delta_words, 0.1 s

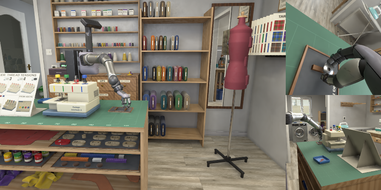R -121 355 1287, 0 100 0, 83 0 -56, 23, tips 13 22 104, 20 57 105, 5 57 105, -9 35 51. Base. Camera 388, 0 21 98, 100 0 0

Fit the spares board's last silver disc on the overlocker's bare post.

R left 1 up 11 tipaway 0 close 15t500504499i500498499m500498500r500499501 B500500500
